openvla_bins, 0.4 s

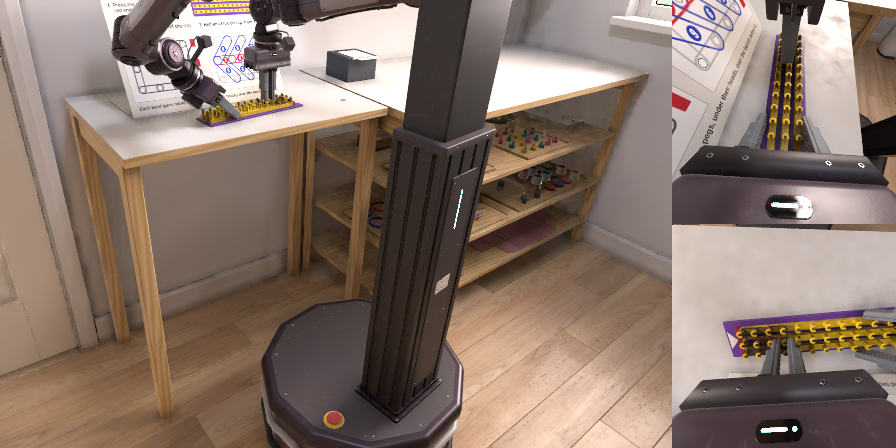R -174 -327 1283, -6 86 51, -71 32 -63, 10. L -260 -275 1211, 47 34 81, 71 40 -58, 50. Base. Camera 1216, 7 -86 -51

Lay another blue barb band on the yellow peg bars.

129 122 124 128 128 128 23 128 128 128 128 128 128 116 128 128 128
